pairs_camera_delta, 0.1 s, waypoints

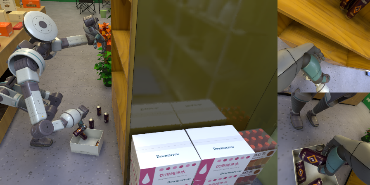R -570 344 1896, 12 90 41, -61 -26 75, 48, tips 23 21 153, 29 89 154, 5 91 154. L -329 -363 1584, 1 93 -36, -58 -29 -76, 63, tips 22 -16 153, 30 -99 155, 6 -100 155. Base. Camera 1657, 7 -82 -56

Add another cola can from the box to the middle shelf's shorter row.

R: position x=+0 y=-4 z=+2 rotation rx=+0.8 ry=-3.8 rz=-4.5 grip=-14 thumb thumb_x=+2 thumb_y=+29 thumb_z=-7 index index_x=+0 index_y=-18 index_z=-5 middle middle_x=+0 middle_y=-9 middle_z=-3 | L: position x=-5 y=+27 z=+17 rotation rx=+1.2 ry=-0.2 rz=+2.5 grip=-1 thumb thumb_x=+0 thumb_y=+0 thumb_z=+0 index index_x=+0 index_y=-1 index_z=+0 middle middle_x=+0 middle_y=+0 middle_z=+0 | base forward=+0 left=+0 turn_left=+0.0
